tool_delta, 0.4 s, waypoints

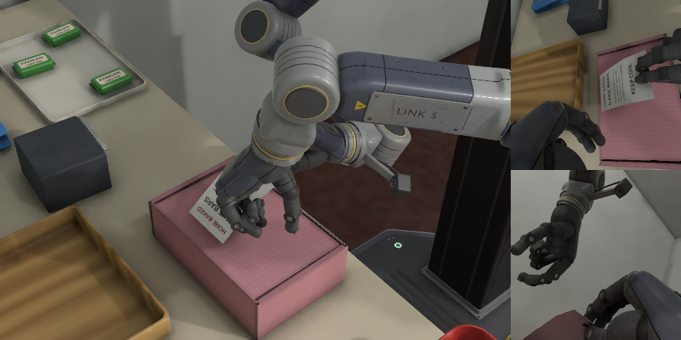R 4 696 774, -85 25 -46, -20 -97 -16, 0, tips 15 43 124, 24 54 125, 6 54 125, -10 42 56, -22 42 51. L 21 668 647, 32 94 -12, 88 -34 -34, 30, tips 15 -24 125, 23 -69 125, 6 -69 125, -10 -40 66, -22 -39 59. Base. Camera 846, 0 67 74, 100 0 0

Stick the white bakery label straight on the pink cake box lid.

R508497497500501500501t501512495i498493497m499493497r500500500l501499501 L500500500t500500500i500500500m500500500r500500500l500500500 B500500500
